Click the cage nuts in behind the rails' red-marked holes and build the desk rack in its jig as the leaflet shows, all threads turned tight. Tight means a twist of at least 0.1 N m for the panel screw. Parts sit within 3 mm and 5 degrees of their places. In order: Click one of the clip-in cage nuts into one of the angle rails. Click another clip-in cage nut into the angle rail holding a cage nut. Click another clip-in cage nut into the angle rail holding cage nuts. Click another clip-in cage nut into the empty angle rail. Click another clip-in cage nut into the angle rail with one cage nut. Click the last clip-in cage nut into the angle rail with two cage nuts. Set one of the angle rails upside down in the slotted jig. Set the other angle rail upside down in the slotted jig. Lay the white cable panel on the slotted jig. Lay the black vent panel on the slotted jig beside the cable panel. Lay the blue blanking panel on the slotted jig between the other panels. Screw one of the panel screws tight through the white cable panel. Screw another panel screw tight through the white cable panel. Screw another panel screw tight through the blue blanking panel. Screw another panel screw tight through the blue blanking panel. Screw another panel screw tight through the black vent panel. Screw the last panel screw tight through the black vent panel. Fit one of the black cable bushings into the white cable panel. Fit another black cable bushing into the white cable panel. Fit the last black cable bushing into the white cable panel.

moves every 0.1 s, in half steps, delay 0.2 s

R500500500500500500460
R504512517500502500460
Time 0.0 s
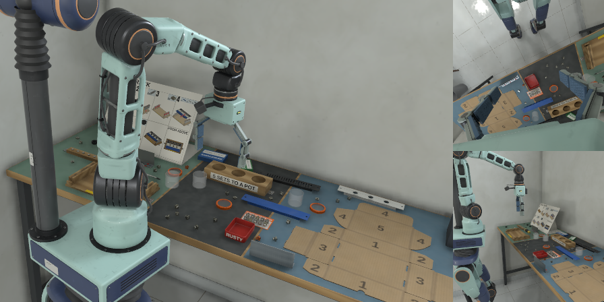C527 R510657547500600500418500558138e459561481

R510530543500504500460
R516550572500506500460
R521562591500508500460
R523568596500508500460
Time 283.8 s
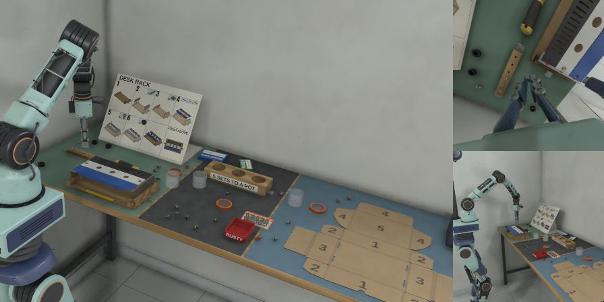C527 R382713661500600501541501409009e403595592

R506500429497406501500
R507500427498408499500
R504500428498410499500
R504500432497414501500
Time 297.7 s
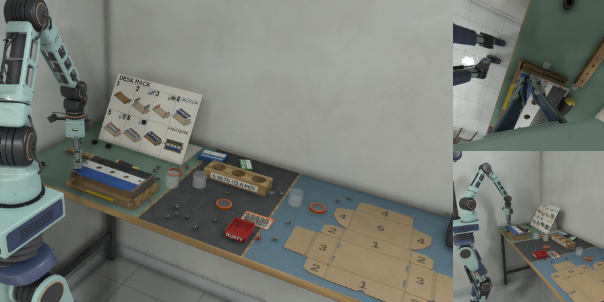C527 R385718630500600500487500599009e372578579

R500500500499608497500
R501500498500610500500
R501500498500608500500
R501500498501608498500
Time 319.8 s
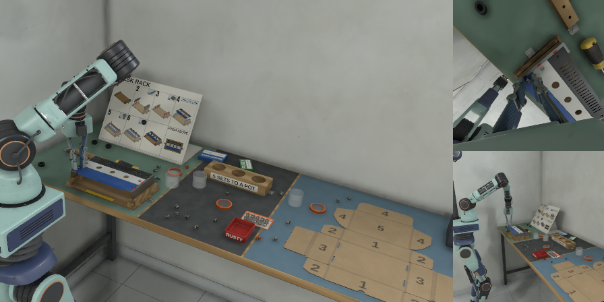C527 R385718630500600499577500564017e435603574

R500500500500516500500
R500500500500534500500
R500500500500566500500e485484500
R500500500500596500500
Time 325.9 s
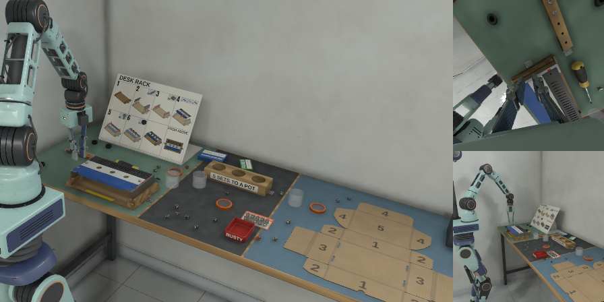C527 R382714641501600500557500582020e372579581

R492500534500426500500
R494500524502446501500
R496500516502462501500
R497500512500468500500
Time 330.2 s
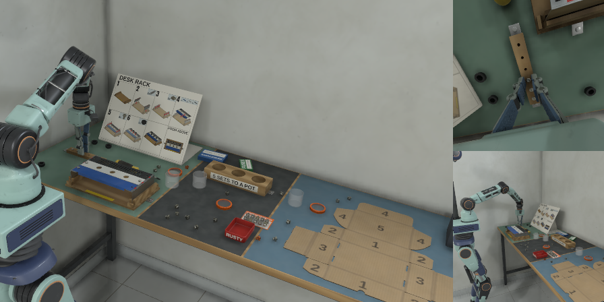C527 R374732683500600500460500408017e396620608

hold
hold
hold
hold
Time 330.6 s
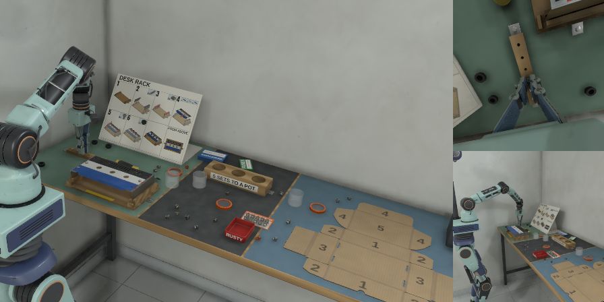C527 R374732683500600500460500408009e396620608

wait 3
R503468499
R507430494500496500500
R522408472500482500500
R543418444498466499500
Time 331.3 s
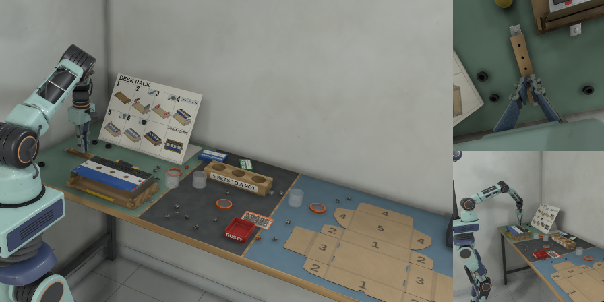C527 R375727683500600500460500408009e396618608

R565450421497450501500
R576482406497442501500e577446430
R578498402497440501500e578458428
R570500410497444501500
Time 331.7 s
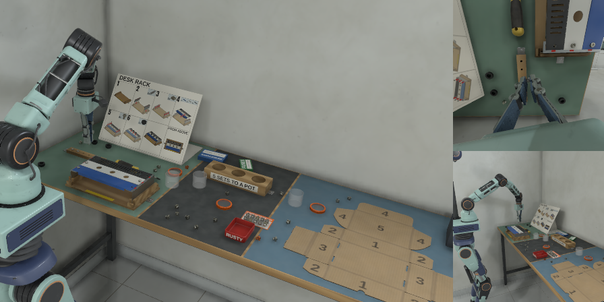C527 R385713670500600501488501401009e404603597

R552500433498458499500
R539500453498470499500
R544500447498466499500
R558502429498456499500
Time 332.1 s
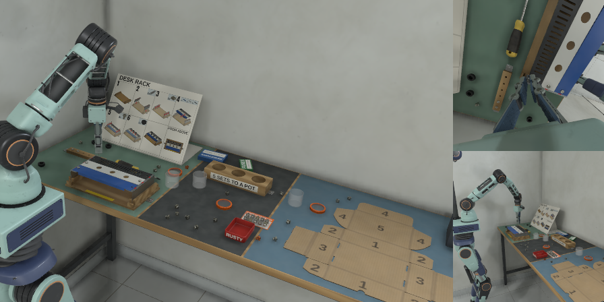C527 R398713653500600501524501403009e417595583

R564500420499452502500
R559500427499454502500
R547500444500462500500
R537500453498470499500
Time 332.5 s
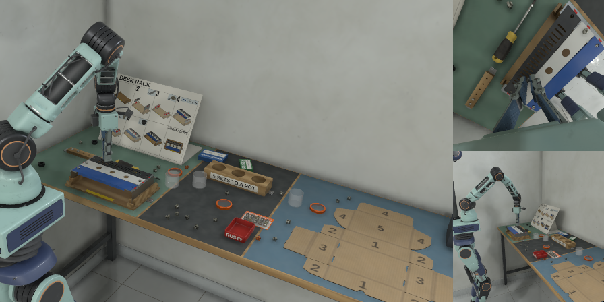C527 R410713638500600500553501415009e425591571

R547500439498462499500
R564500419500450500500
R579500405499442502500e542496405
R578502402497440501500e541504402
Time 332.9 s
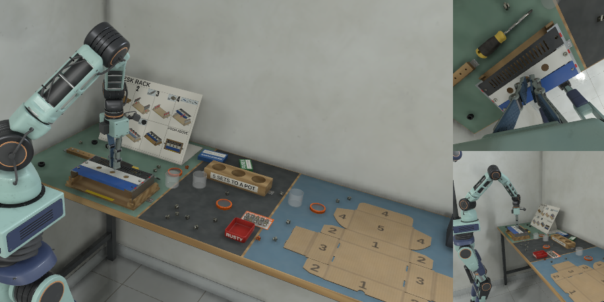C527 R421713625500600500575500434009e431588560

R564508419498448499500
R547510439498462499500
R526508468498478499500
hold
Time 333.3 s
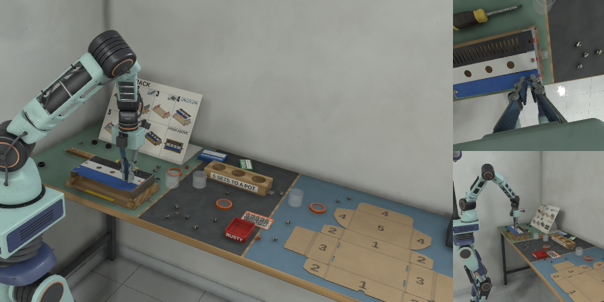C527 R436714606500600500595500469009e438588540

R500500500500498500500
R500500500
hold
hold
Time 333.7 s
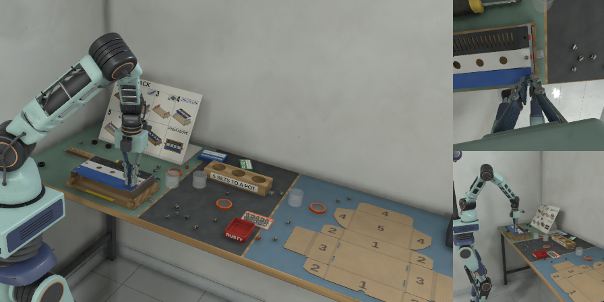C527 R438715604500600500597500475009e440589536

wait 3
R502502505
R502504510
R503508508
R501510503
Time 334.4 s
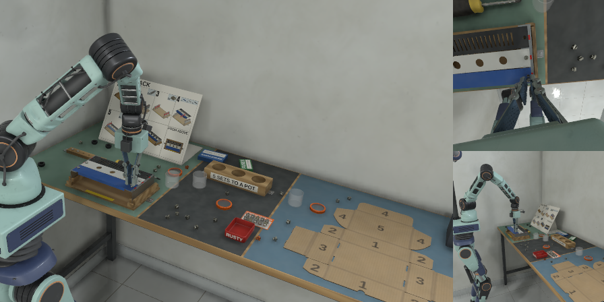C527 R438715604500600500597500475009e440589536

hold
R500502500
hold
hold
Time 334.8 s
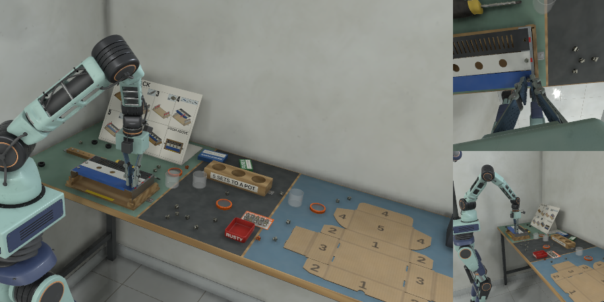C527 R439717605500600500597500475009e441590538

R501500503
R503500503
R501504503
R501506503
R499506502
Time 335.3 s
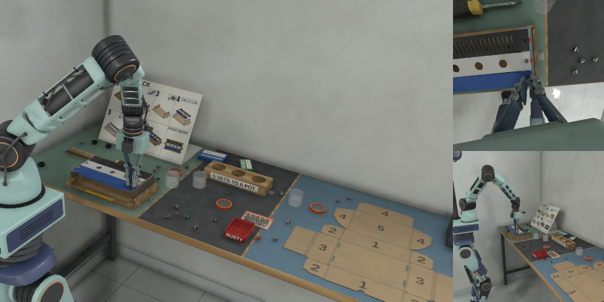C527 R439717606499600500597500475009e441590538

hold
hold
R499504502500516500500
R499504502500536500500
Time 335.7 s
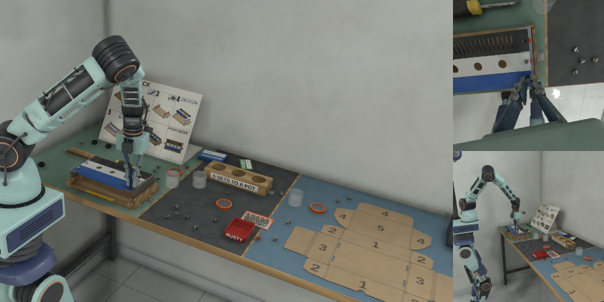C527 R439717606500600500597500475009e441591538

R499504502500566500500
R500504500500592500500
R500504500500602500500
R500502500498606499500
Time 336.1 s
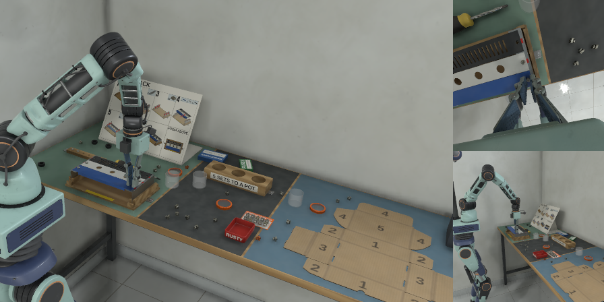C527 R439717606500600500582500443009e437587541

R500502500498606499500
R500502500498608499500
R500502500500606500500e475484524
R500502500498606499500
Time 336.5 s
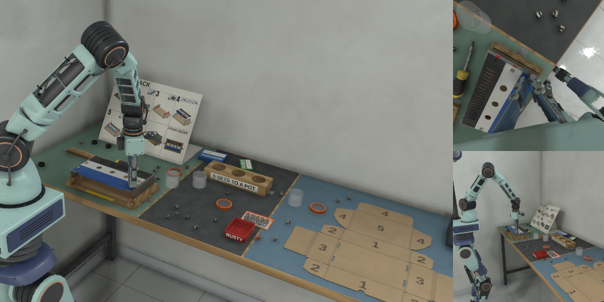C527 R439717606499600500518500402009e430583547

R501502498498606499500
R501502498498606499500
R501502498500606500500
R501502498498606499500
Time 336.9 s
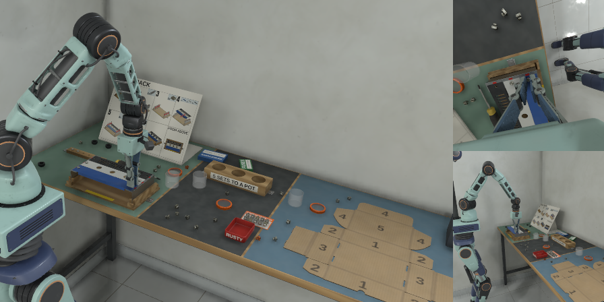C527 R439717606499600500442500418009e424579552

R499502497497604501500
R499502497497604501500
R499502497498604499500
R499502497498604499500
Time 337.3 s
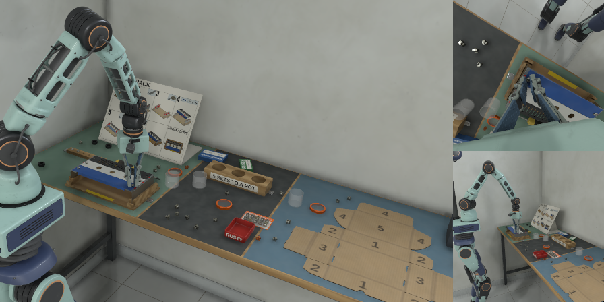C527 R439717606499600500403499474009e419578556

R499502497500606500500
R499502497499606502500e479498515
R497502497497606501500
R497502497497604501500
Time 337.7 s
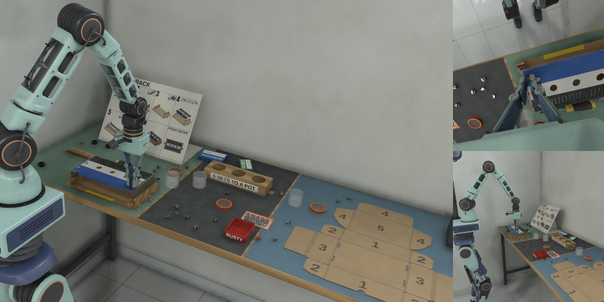C527 R439717606500600501413499550009e413576561

R497500497498604499500
R496500498500604500500
R496500498500604500500
R496500498499604502500
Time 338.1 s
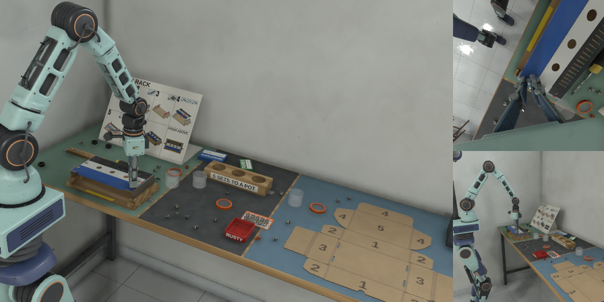C527 R439717606500600501475499597009e408576565

R498500499497604501500
R498500499498604499500
R498500499500606500500e477502519
R498500499500606500500
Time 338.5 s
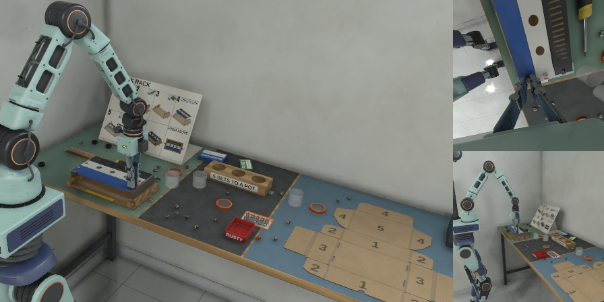C527 R439718606500600500550500587009e402576570

R498500499500606500500
R498500499498606499500
R498500499498604499500
R498500499500598500500
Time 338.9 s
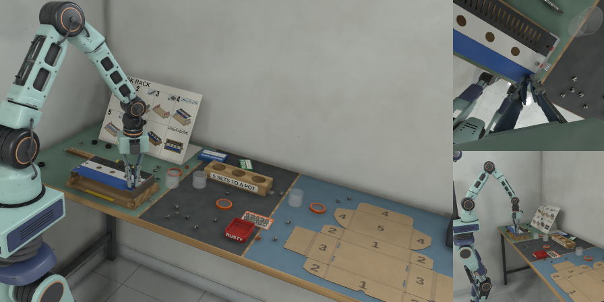C527 R439718606500600500597500525009e397577574

R500500500500562500500
hold
hold
hold
